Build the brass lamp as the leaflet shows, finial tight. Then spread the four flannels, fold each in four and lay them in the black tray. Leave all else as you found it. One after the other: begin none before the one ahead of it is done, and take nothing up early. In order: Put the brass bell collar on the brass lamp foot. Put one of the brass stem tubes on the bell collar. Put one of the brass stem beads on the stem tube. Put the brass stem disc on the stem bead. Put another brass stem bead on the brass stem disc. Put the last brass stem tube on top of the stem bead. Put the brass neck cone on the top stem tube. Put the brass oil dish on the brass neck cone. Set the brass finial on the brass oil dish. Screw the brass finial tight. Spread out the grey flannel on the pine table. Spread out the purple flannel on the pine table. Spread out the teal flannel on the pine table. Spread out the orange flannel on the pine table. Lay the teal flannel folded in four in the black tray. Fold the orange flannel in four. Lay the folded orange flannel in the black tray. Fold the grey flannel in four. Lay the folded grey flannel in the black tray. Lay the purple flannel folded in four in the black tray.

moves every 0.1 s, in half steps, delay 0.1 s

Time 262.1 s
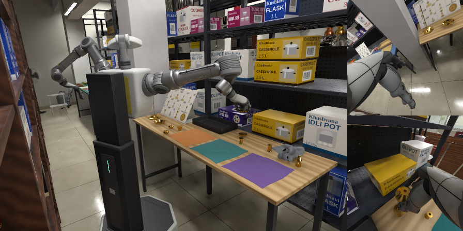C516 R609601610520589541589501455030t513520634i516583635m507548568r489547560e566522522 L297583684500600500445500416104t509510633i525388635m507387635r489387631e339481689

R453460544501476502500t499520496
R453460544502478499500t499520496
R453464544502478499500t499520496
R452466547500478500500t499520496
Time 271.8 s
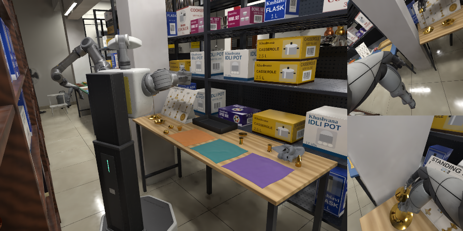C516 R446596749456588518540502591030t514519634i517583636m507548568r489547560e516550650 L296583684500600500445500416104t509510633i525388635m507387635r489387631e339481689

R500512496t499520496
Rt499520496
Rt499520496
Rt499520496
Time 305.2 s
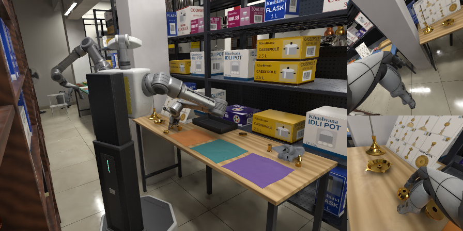C516 R486645666461591517540500592036t513514634i517584635m507547580r489543571e563589579 L296583684500600500445500416104t509510633i525388635m507387635r489387631e339482689

Ri499495500
Rt501502500i499500500
Rt501503500i500502500
Rt500504500
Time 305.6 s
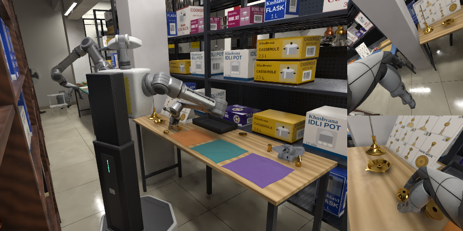C516 R486645666461591517540500592031t513518634i516583636m507547580r489543571e563589579 L296583684500600500445500416104t509510633i525388635m507387635r489387631e339482689

hold
Rt501504500
Rt501504500
hold
Rt501503500
Rt501503500
hold
Rt499500500i500498500
Rt500505499i501492499m500500499r500500499
Rt500511498i501486498m500500497r500500497
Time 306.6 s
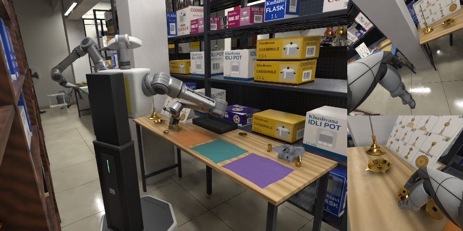C516 R486645666461591517540500592024t514524634i516581635m507547580r489543571e563589579 L296583684500600500445500416104t509510633i525388635m507387635r489387631e339482689

Rt501516497i502484497m500500496
Rt501515497r500500497
Rt501517496i501484496m500500497r500500497
Rt501517496i501483496m500500497r500500497
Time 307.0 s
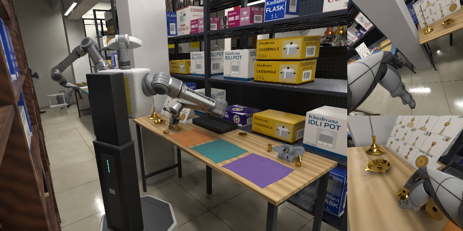C516 R486645666461591517540500592021t514526634i517579635m507547575r489543567e563589579 L296583684500600500445500416104t509510633i525388635m507387635r489387631e339482689

Rt501517496m500500497r500500497
Rt501517496m500500497r500501497
Rt501517496m500500497r500501497
Rt501517496m500500497r500501497
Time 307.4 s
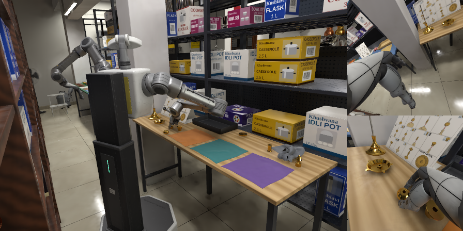C516 R486645666461591517540500592021t514526634i516579635m507547571r489544563e563589579 L296583684500600500445500416104t509510633i525388635m507387635r489387631e339482689

Rt501517496m500500497r500501498
Rt501517496m500501498
Rt501517496m500501498r500502499
Rt501517496m500502499
Rt500517496m500501499
Rt500517496
Rt500517496
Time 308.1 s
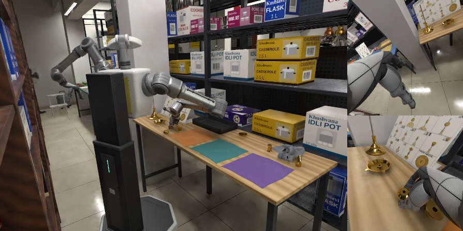C516 R486645666461591517540500592022t514526634i516579635m507549567r489547560e563589579 L296583684500600500445500416104t509510633i525388635m507387635r489387631e339482689

Rt500517496
R501494497t500517496
R499488498t500517496
R500480500t500517496
R498476501t500517496
R498474501t500517496
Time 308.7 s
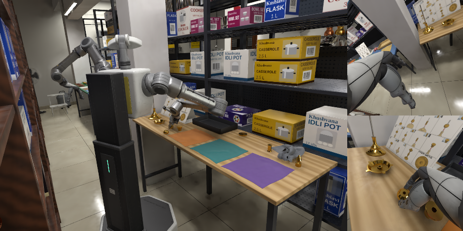C516 R486643666462591517540500592021t515526634i516578635m507549567r489547560e564587579 L296583684500600500445500416104t509510633i525388635m507387635r489387631e339482689

R500474500t500517496
R502478499t500517496
R500484500t500516496
Rt500516496
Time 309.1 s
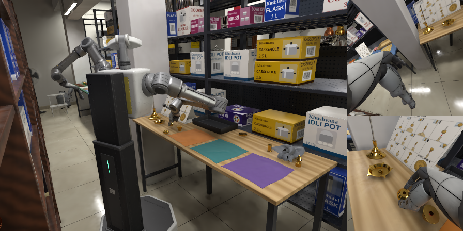C516 R486638667462591517540500592021t515526634i516578635m507549567r489547560e564585581 L296583684500600500445500416104t509510633i525388635m507387635r489387631e339482689

Rt500517496
Rt500517496
Rt499517496
Rt499516496
Rt499516496
Rt499517496
Rt499517496
Rt499517496
Rt499517496
Rt499516496
Rt499516496
Rt499517496
Rt499517496
R499494498t499517496
R499484503498500501500t499516496
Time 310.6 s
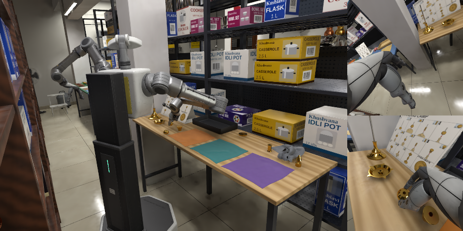C516 R486638667461591517540500592021t515526634i516578635m507549567r489547560e564585581 L296583684500600500445500416104t509510633i525388635m507387635r489387631e339482689

R497472510494500502500t499517496
R495456519491500504500t499517496
R493446526490500502500t499517496
R492442529490500502500t499516496
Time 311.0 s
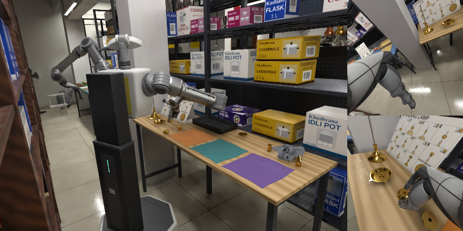C516 R484630671460591512540506591021t515526634i516578635m507549567r489547560e565579589 L296583684500600500445500416104t509510633i525388635m507387635r489387631e339482689

R491444532493500503500t498516496
R488446535494500502500t498516496
R487450537t498517496
R485454543t498517496i503484497
